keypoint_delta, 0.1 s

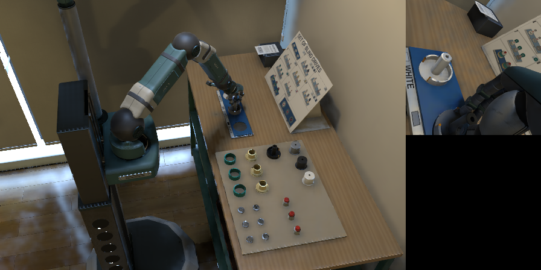R 134 1369 1522, 0 100 0, 66 0 75, 12, tips 15 32 124, 24 58 126, 6 60 125. Base. Camera 1434, -1 72 69, 100 1 0

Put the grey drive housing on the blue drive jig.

R499504499509500509494500492t502512496i499492497m500495498
